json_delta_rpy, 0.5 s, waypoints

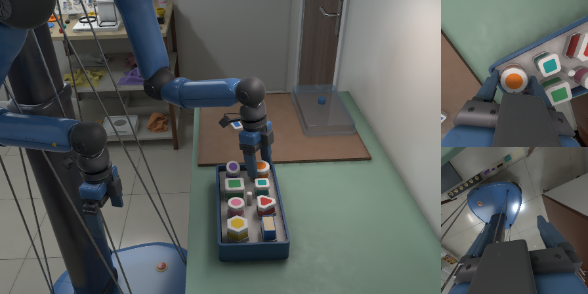R 150 -221 91, 0 0 -100, 0 -100 0, 94. L 471 61 83, 13 -5 -99, -37 -93 -1, 65. Base. Camera 607 -883 793, -21 80 -56, 97 23 -3

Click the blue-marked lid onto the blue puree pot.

{"right": {"position": {"x": 0.2, "y": -0.3, "z": 0.5}}, "left": {"position": {"x": -0.5, "y": 1.9, "z": 18.0}, "rotation": {"roll": -0.4, "pitch": 0.2, "yaw": 0.2}, "grip": 0.49}, "base": {"forward": -0.2, "left": 0.0, "turn_left": 0.0}}
